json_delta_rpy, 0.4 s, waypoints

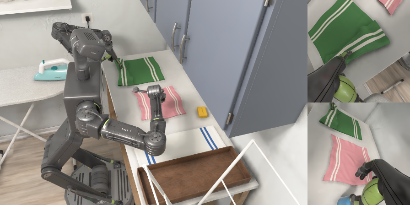R 377 25 152, 0 -1 -100, 35 94 -1, 45, tips 15 17 124, 23 76 125, 6 77 125, -10 40 66, -21 39 60. L 108 530 88, -52 -7 -85, -84 -11 52, 96, tips 11 16 121, 27 -144 97, 4 -154 101, -10 -40 66, -21 -39 59. Base. Camera 188 -1082 1228, 12 72 -68, 99 -13 4

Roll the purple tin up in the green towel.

{"right": {"position": {"x": 1.4, "y": 1.5, "z": -0.7}, "thumb": {"thumb_x": -0.3, "thumb_y": -0.2, "thumb_z": 0.3}, "index": {"index_x": 0.3, "index_y": 0.0, "index_z": 0.4}, "middle": {"middle_x": 0.0, "middle_y": 0.2, "middle_z": 0.1}, "little": {"little_x": 0.2, "little_y": 0.0, "little_z": 0.1}}, "left": {"position": {"x": 47.6, "y": 6.5, "z": -14.6}, "rotation": {"roll": -0.6, "pitch": 1.7, "yaw": -0.1}, "index": {"index_x": 0.0, "index_y": -0.6, "index_z": -0.4}, "middle": {"middle_x": 0.1, "middle_y": 0.6, "middle_z": 0.9}, "little": {"little_x": -0.6, "little_y": 0.3, "little_z": 0.2}}, "base": {"forward": 0.0, "left": -0.1, "turn_left": 0.0}}
